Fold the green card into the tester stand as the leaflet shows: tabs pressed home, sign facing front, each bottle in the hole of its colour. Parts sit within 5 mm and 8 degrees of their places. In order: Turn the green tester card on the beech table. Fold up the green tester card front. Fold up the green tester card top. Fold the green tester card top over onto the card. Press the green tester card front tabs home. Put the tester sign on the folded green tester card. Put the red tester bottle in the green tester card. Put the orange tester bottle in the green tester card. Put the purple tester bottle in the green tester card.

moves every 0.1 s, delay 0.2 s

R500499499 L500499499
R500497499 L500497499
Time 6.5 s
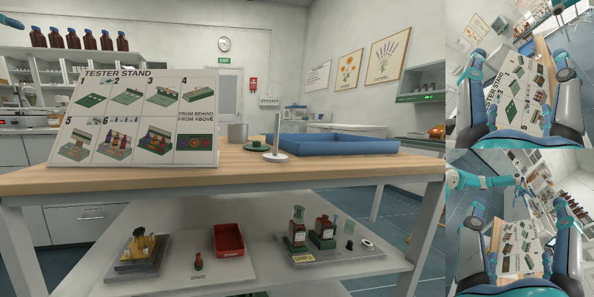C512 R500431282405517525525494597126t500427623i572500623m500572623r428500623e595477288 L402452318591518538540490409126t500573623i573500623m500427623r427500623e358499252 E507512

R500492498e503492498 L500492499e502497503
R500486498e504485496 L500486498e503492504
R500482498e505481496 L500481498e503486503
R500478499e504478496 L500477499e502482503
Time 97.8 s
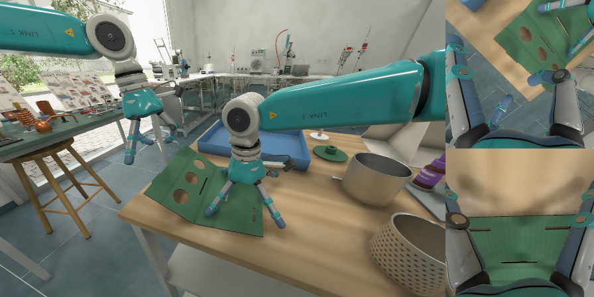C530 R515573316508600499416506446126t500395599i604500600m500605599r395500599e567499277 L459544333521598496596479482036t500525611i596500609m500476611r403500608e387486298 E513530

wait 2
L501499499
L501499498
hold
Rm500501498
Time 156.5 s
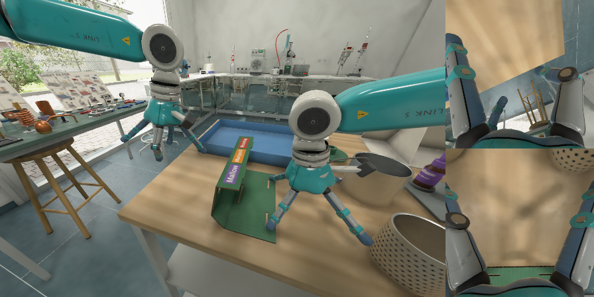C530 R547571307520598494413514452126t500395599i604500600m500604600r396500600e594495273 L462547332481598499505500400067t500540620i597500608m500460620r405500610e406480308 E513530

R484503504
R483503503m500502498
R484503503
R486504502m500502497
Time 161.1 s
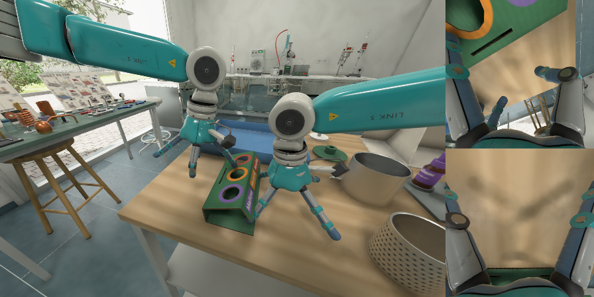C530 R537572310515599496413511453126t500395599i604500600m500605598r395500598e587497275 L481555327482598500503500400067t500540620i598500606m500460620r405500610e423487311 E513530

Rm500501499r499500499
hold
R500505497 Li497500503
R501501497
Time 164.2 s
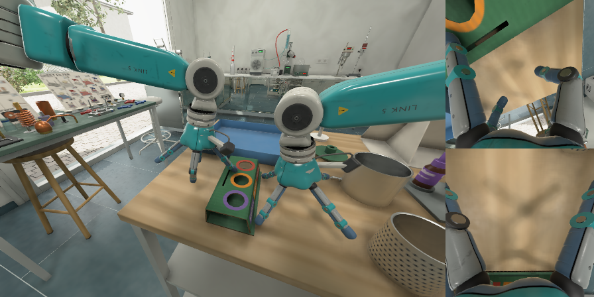C530 R541569309520598494413515453126t500395599i604500600m500604600r398500602e589495275 L481559327483599500502500400067t500540620i599500606m500460620r405500610e423489310 E513530

hold
Li496500502
Li497500502
Li497500501
Li498500501
R499499500 Li498500501
R497499501 L497504501i498500500
R497499501 L496504501i498500500
R497499501 L496504501i498500500
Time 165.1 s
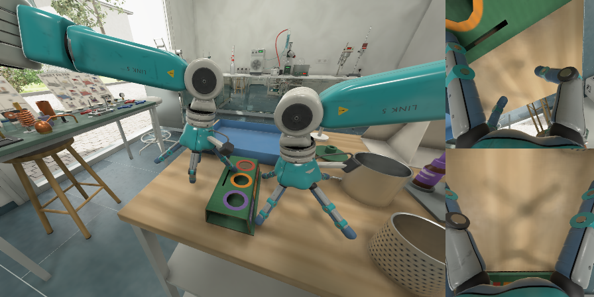C530 R541569309520598494413515453126t500395599i604500600m500604600r398500602e589495275 L481559327483599500502500400067t500540620i600500605m500460620r405500610e422489310 E513530

R497499501 L497504501i498500501
R497499501 Li497500501
R497499501 Li497500502
R497499501 Li497500502
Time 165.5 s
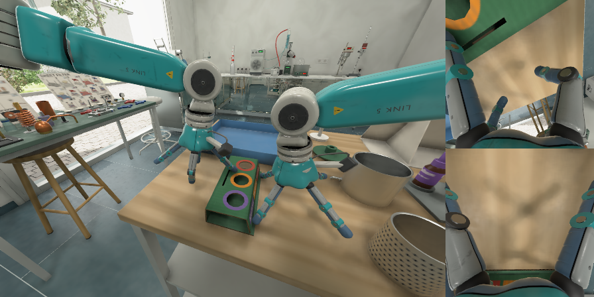C530 R540569309520598494413515452126t500395599i604500600m500604600r398500602e587495275 L480560328484599500501500400067t500540620i602500603m500460620r405500610e422490310 E513530

Rm500502497 Li497500502
Rr496500495 Li497500502
Rm500503496r495500494 Li496500502
Rr494500493 Li496500502
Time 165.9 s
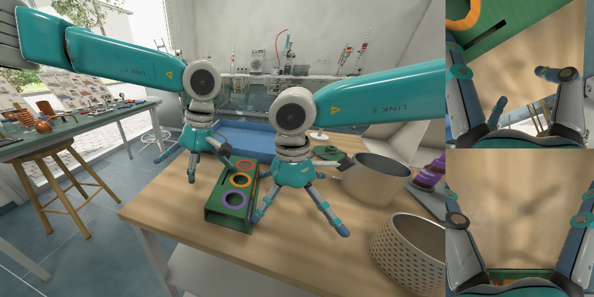C530 R539569310520598494413515453126t500395599i604500600m500603601r398500603e587495275 L480560328484599500502500400067t500540620i602500603m500460620r405500610e421490310 E513530

Rm500504495r494500492 Li496500502
Rm500503496r494500492 Li496500502
Rm500501498r494500492 Li496500503
Li496500503
Rr494500492 Li496500503
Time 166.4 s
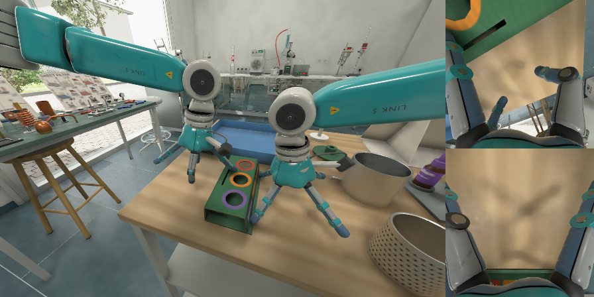C530 R539570310520598494413515453126t500395599i604500600m500604600r396500601e587495275 L480560328484599500502500400067t500540620i602500603m500460620r405500610e421490310 E513530

Rm500502498r494500492 Li496500503
Rr494500491 L498502499i496500503
Li496500503
R498499500500500500500 L498501500i496500503
R497499500500501500500r494500491 L498500500i496500503
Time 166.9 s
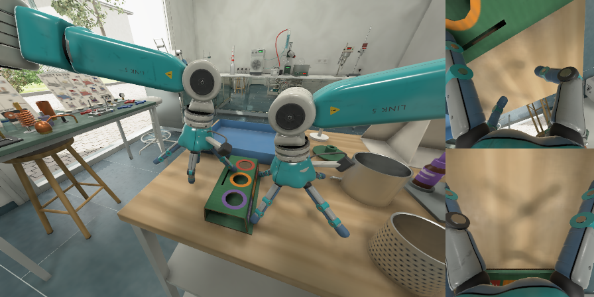C530 R539570310520598494413515453126t500395599i604500600m500604601r396500600e587495275 L480559328484599500502500400067t500540620i601500603m500460620r405500610e421489310 E513530

R497499500 Li496500503
R498499500m500502498r494500491 Li496500502
R498499500 Li497500502
Rm500502497 Li497500502
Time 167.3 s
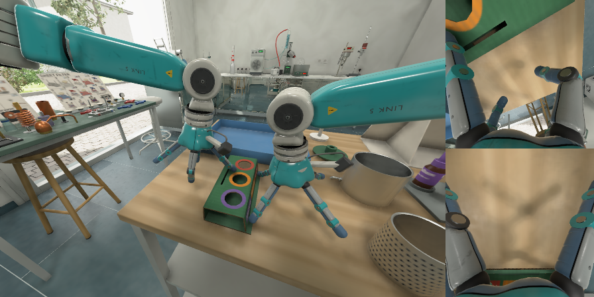C530 R539570310520598494413515454126t500395599i604500600m500604601r395500599e586495275 L480559328483599500502500400067t500540620i601500604m500460620r405500610e421489310 E513530

R499499500500500500500 Li497500502
Li497500501
Li497500501
Rm500503497r494500490 Li497500501
Li497500501
Li498500501
Li498500501
R498499500m500503497 Li498500501
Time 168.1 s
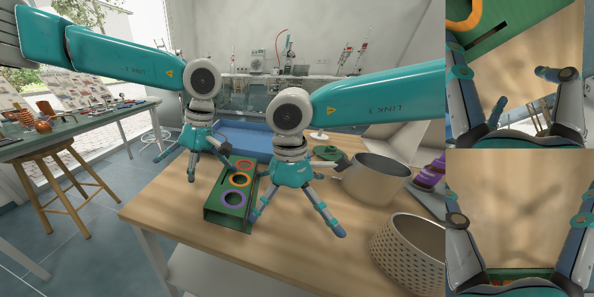C530 R538570310520598494412515454126t500395599i604500600m500604601r395500599e586496276 L480559328483599500502500400067t500540620i601500604m500460620r405500610e422489310 E513530

Rm500503496 Li498500501
R497498501 Li498500500
R497498501m500503497r493500490 Li498500500
R497498501m500503497 Li498500500
R497499500m500503496 Li498500500
R498499500m500504496r493500489 Li498500500
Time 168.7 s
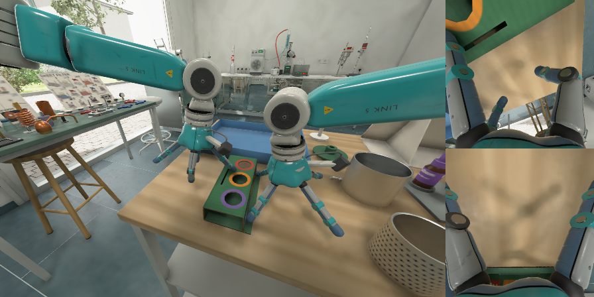C530 R538570310520598494412515454126t500395599i604500600m500603602r395500600e585496276 L480559328483599500502500400067t500540620i601500604m500460620r405500610e422489310 E513530

R499499500500500500500 Li499500500
Rr493500489 Li499500500
Rr493500489 Li499500500
Rr495500492 Li499500500
Li499500500
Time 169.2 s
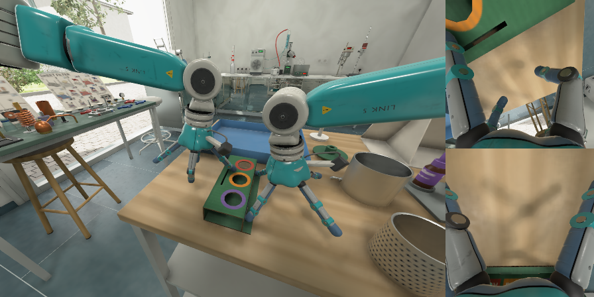C530 R537570310520598494412515454126t500395599i604500600m500603601r395500599e584496276 L480559328483598500502500400067t500540620i601500604m500460620r405500610e422489310 E513530

Rm500503496 Li499500500
Li499500500
Rm500504495 Li499500500 E498499
Li499500500 E481498
Rm500504495 Li499500500 E451496
Rm500504494r498500497 Li499500500 E418494
Rr499500498 Li499500500 E394492
Rr499500499 Li499500500 E388491
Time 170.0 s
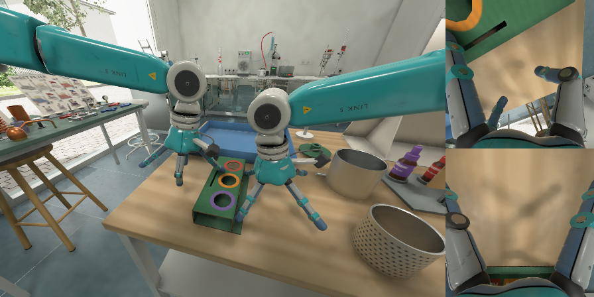C530 R527570314520598496418515445126t500395599i604500600m500604601r395500599e578496285 L469559325483598498514500401067t500540620i601500604m500460620r405500610e413489300 E507529

Rm500504494 Li499500499 E401492
Rm500505493 Li499500499 E432494
Li499500499
Li499500499
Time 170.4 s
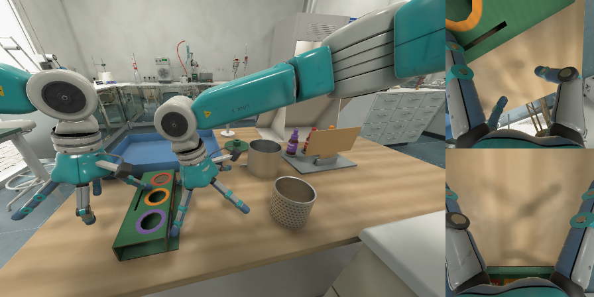C528 R487571317520598506451515414126t500395599i604500600m500604600r396500601e545497313 L429560301486598491556500417067t500540620i601500603m500460620r405500610e390490254 E481527

Rm500505493r499500498 Li499500499
Li499500499
Rm500505493 Li499500499
Li499500499
Rm500505492 Li499500499
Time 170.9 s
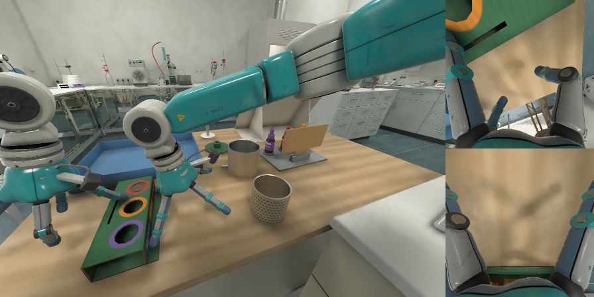C527 R479571315519598507458515411126t500395599i604500600m500604600r397500602e538497317 L423560295486598489562500422067t500540620i601500603m500460620r405500610e388490245 E476527

R502495500 Li499500499
R506490501t500501501i499500501m500503496r498500498 Li499500499
R507483502t500508507i490500509m500491508r506500506 L500497499i499500500
R506477502t500511509i488500510m500489510r510500508 L500491499i499500500
R506471502t500507505i492500506m500490509r511500509 L500486499i499500499
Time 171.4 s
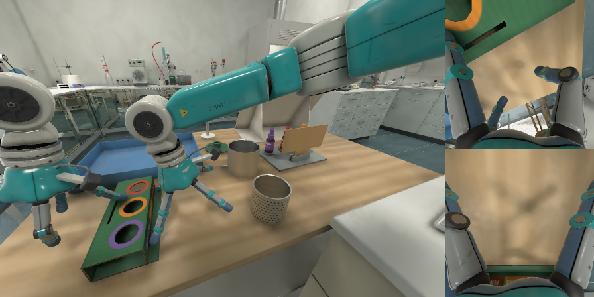C527 R481567316519598507458515411126t500399604i601500604m500603601r399500603e540495318 L423560295486598489562500422067t500540620i601500604m500460620r405500610e388490245 E476527

R507468502500502500500i499500500m500496502r511500507 L500482499i500500499
R515466507500506502500i502500497r511500508 L498480498i500500499
R525467512501511504500t500498496i512500489m500502497r510500507 L495477498501500500500i501500500
R536469519501517506500t500505502i515500485m500503496r513500508 L490476495505501500500
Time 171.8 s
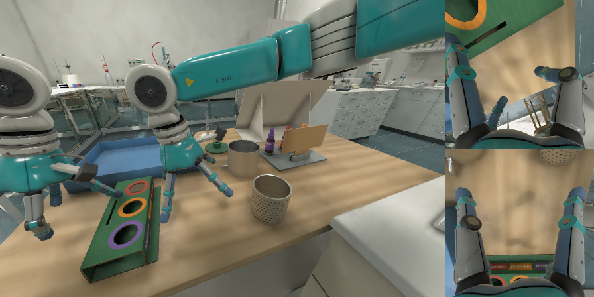C527 R485554318518598506454514412126t500408612i590500614m500590613r413500614e546487322 L423554294485598488562500422067t500540620i597500608m500460620r405500610e387487245 E476527

R545471523501522507500t500507505i513500487m500510491r515500507 L485476491511502501500i500500499
R551474526500525508500t500512509m500515486r514500505 L479477487518503501500i499500501
R554476527500526508500t500511508r511500502 L474477484524503501500
R555479527499526507500t500512507r513500500 L472475482527504501500
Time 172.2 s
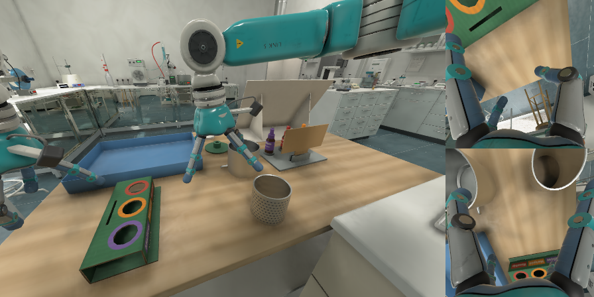C527 R503542327509600504428509431126t500415616i604500601m500597608r429500623e570481326 L416544291484599504560513421067t500540620i597500608m500460620r405500610e378480236 E476527

R554481527499526507500t500511504r511500500 L472471481529504501500
R554481528498527508500t500509502i501500499r511500500 L473466479529504501500
R555481528497527508500t500505501r512500500 L476461476529505501500
R555481528496526507500t500501500r512500500 L484471481520504501500
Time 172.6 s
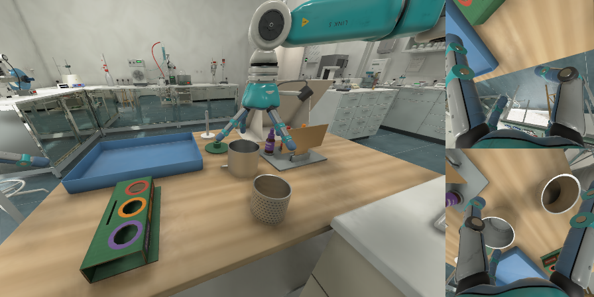C527 R526534340498600500407498464126t500430623i604500601m500603602r443500623e597475320 L404531284483587545555547431067t500540620i596500609m500460620r405500610e364473208 E476527

R554481528496526506500t500499500r512500500 L494487491508501500500
R554483530495526506500r510500500e529484479
R555486530494527507500r505500500e525486480 L500500501500500500500
R552489528494526507500t500491497i499500502m500500499
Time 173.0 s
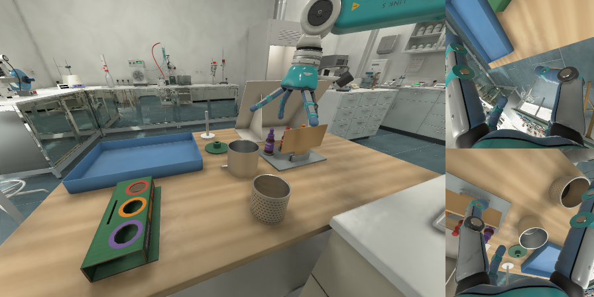C527 R546527351488599497401488499126t500431623i604500601m500603602r455500623e611470313 L400524280484577561552559439067t500540620i596500609m500460620r405500610e362469194 E476527

R549496524494523506500t500500501i491500509m500493507r513500497
R536507519494518504500t500497500i496500505m500498503r502500500
R520515512496512502500t500507501i489500508m500493505
R508514505498506501500t500506500i489500507m500496502
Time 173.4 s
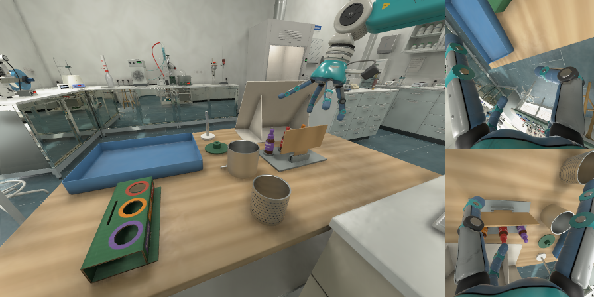C527 R568524363476597494409480536126t500427623i599500606m500598607r464500622e620467306 L400524280484577561552560439067t500540620i596500609m500460620r405500610e362469194 E476527

R503506501500502500500i489500507m500497501
R501500499t500501500i489500507m500501498
Ri488500508m500502497
Rt500501500i489500507m500503496
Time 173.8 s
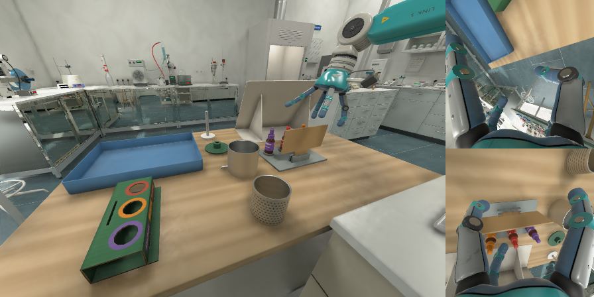C527 R571529365475597494412480544126t500433623i586500615m500590614r461500623e620469306 L400524280484577561552559439067t500540620i596500609m500460620r405500610e362469194 E476527

Rt500504500i489500506m500503496
Rt500509500i489500504m500512489
Rt500509500i489500502m500515486
Rt500507500i487500500
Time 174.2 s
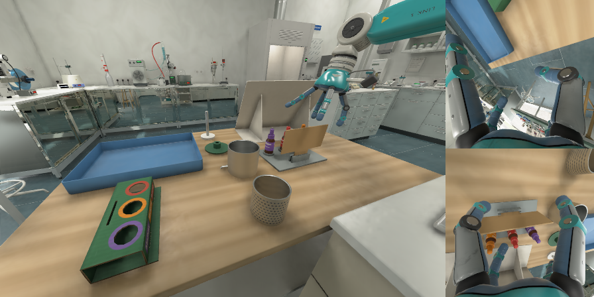C527 R571529365475597494412480544126t500436623i574500622m500590613r461500623e620469306 L400524280484577561552559439067t500540620i596500609m500460620r405500610e362469194 E476527

Rt500505500i489500500
Rt500504500i489500500
Rt500503500i488500500
Rt500503500i488500500
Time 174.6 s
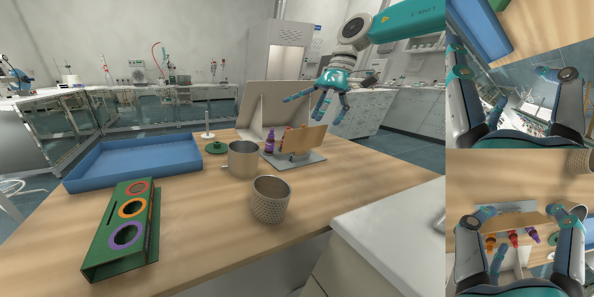C527 R571529365475597494412480544126t500446623i557500623m500603601r461500623e620469306 L400524280484577561552559439067t500540620i596500609m500460620r405500610e362469194 E476527

Ri489500500
Rt500502500i490500500
Rt500502500i495500500
Rt500503500i495500500
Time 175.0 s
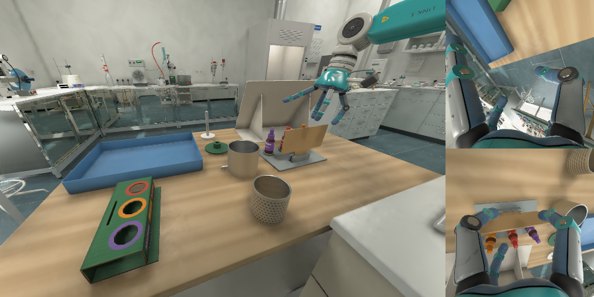C527 R571529365475597494412480544126t500448623i545500623m500603602r461500623e620469306 L400524280484577561552559439067t500540620i596500609m500460620r405500610e362469194 E476527

Rt500503500
Rt500503500i498500500
Rt500503500 L501498499
Rt500503500
hold
Rt500502500 L500499499
hold
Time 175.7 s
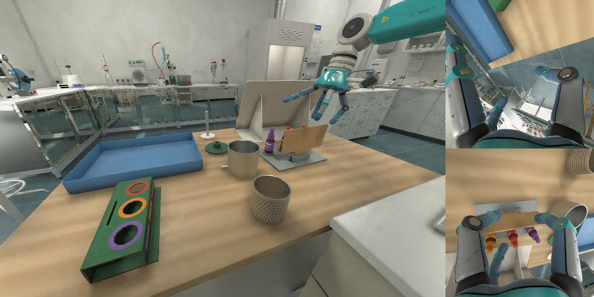C527 R571529365475597494412480544126t500455623i540500623m500603601r461500623e620469306 L400524280484577561552559439067t500540620i596500609m500460620r405500610e362469194 E476527

Rt500502500
Rt500501500i484500496m500492508r515500496
Rt500491500i499500500m500501500r499500500
Rt500499500m500493506r497500501
Rt500503500i507500501m500492505
Ri504500500m500489508r497500500
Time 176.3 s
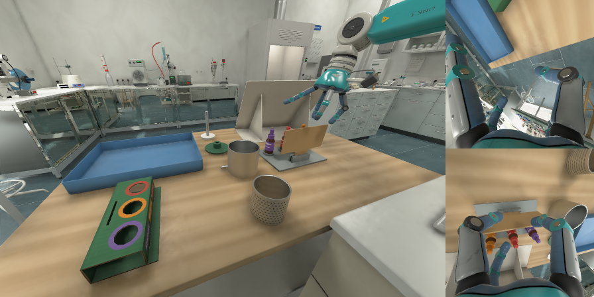C527 R571529365475597494412480544126t500454623i532500622m500599606r468500622e620469306 L400524280484577561552559439067t500540620i596500609m500460620r405500610e362469193 E476527

Rt500505500m500488508
Rm500489508
Rm500489507
Rt500501500m500487507
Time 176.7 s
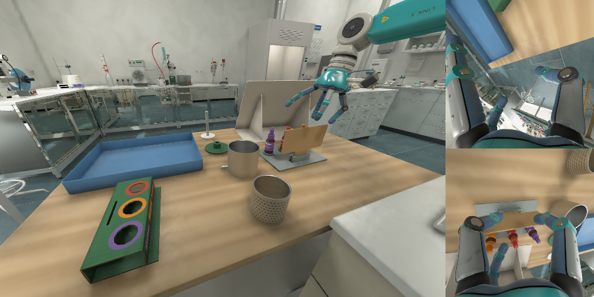C527 R571529365475597494412480544118t500457623i539500623m500588613r461500623e620469306 L400524280484577561552559439067t500540620i596500609m500460620r405500610e362469193 E476527

Rt500502500m500486505
Rm500488503
Rm500490501
Rm500487500
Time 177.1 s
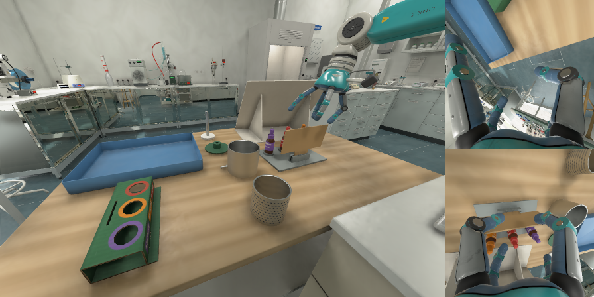C527 R571529365475597494412480544098t500460623i539500623m500571622r461500623e620469306 L400524280484577561552559439067t500540620i596500609m500460620r405500610e362469193 E476527

Rm500488500
Rm500488500
Rm500487500
Rm500488500
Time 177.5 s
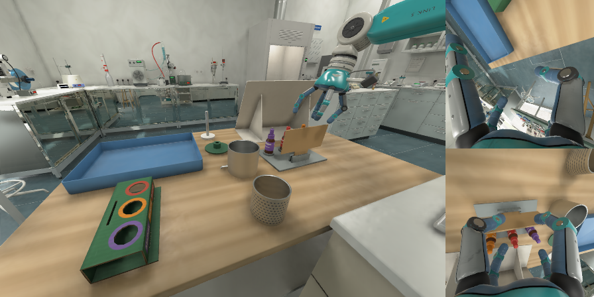C527 R571529365475597494412480544084t500461623i539500623m500558623r461500623e620469306 L400524280484577561552559439067t500540620i596500609m500460620r405500610e362469193 E476527

Rm500488500
Rt500511498i484500497m500486499r515500497
Rt500500499i500500501m500495500r499500500
Rt500497500i503500500
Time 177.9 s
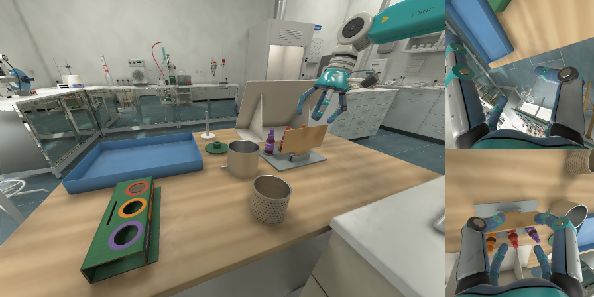C527 R571529365475597494412480544067t500461623i539500623m500542623r461500623e620469306 L400524280484577561552559439067t500540620i596500609m500460620r405500610e362469193 E476527

Ri507500501r493500501
R500499500
R501503504
R502508507500499500500i501500500m500501500
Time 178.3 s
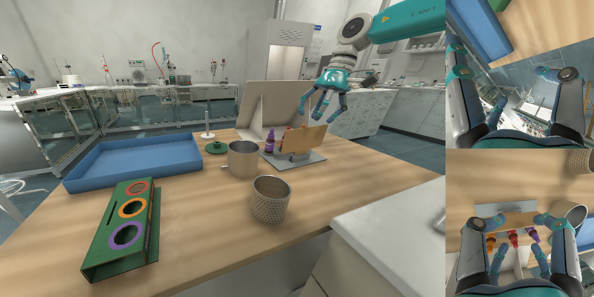C527 R571529365475597494412480544064t500461623i538500623m500538623r462500623e620469306 L400524280484577561552559439067t500540620i596500609m500460620r405500610e362469193 E476527

R501514506
R497517502
R496516499
R496514498
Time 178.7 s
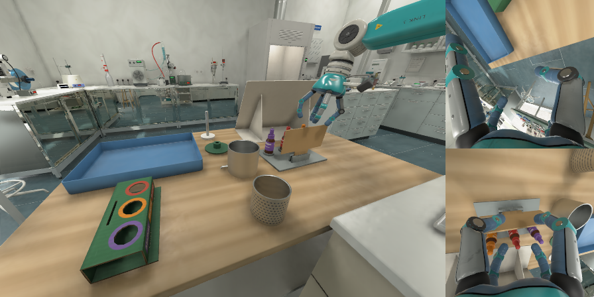C527 R571533367475597493412480543065t500461623i539500623m500539623r461500623e618471307 L400524280484577561552559439067t500540620i596500609m500460620r405500610e362469193 E476527

R497514498
R497513498
R498508498
hold
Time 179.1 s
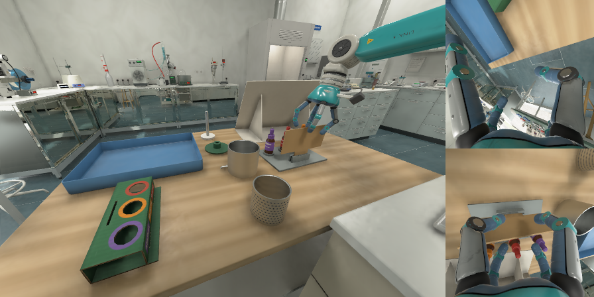C527 R570541367475597493412480543065t500461623i539500623m500539623r461500623e617475308 L400524280484577561552559439067t500540620i596500609m500460620r405500610e362469193 E476527

hold
Rt500503500i497500500m500497500r503500500
Rt500505500i495500500m500495500r505500500
Rt500505500i495500500
Rt500505500i495500500m500495500r505500500
